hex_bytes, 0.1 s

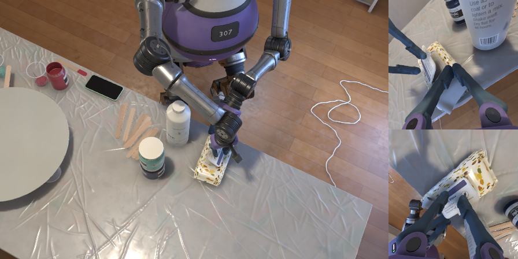R 165 1399 618, -1 100 2, -97 0 -26, 20. L 145 1426 704, -50 56 -66, -66 25 71, 0. Camera 1487, 5 89 45, 100 -5 0

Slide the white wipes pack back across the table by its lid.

7E8826846800800800CB8800800800800800800FEB
